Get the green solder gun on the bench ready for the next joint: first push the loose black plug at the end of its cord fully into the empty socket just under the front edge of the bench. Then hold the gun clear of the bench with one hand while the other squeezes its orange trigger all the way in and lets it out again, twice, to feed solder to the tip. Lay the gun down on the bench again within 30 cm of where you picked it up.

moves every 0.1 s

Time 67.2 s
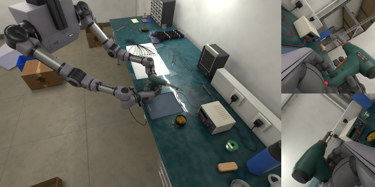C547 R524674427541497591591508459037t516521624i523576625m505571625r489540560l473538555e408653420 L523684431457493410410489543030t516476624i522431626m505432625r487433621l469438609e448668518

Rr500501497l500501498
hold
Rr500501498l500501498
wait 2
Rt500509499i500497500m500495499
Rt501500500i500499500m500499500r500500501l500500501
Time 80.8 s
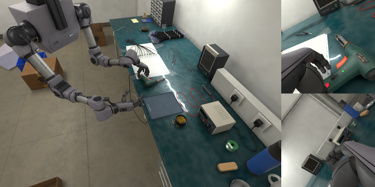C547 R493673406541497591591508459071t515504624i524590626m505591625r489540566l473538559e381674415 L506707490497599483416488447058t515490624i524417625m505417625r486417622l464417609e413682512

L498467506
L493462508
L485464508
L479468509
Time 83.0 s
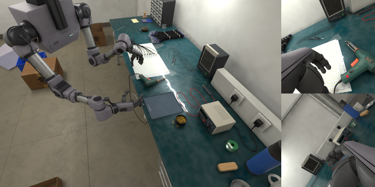C547 R493673406541497591591508459071t515504624i524590626m505591625r489540566l473538559e381674415 L494683497497599483416488447058t515490624i524417625m505417625r486417622l464417609e411681507

hold
hold
hold
hold
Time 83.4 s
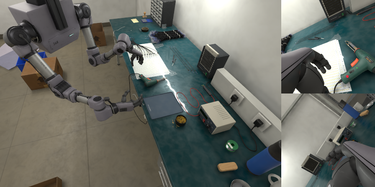C547 R493673406541497591591508459071t515504624i524590626m505591625r489540566l473538559e381674415 L494683497497599483416488447058t515490624i524417625m505417625r486417622l464417609e411681507

done
